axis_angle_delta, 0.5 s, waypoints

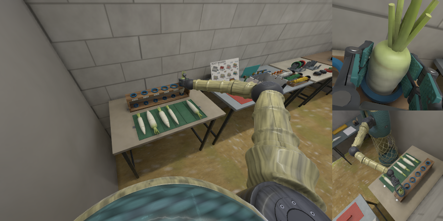R 1052 -471 961, 92 -14 -37, -16 -99 0, 58. Camera 129 -25 1518, 69 -20 -69, -28 -96 0

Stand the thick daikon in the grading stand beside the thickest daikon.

position: 0.0 0.1 0.1; rotation: 0.75 0.64 0.16 0.2; gripper: 7.6
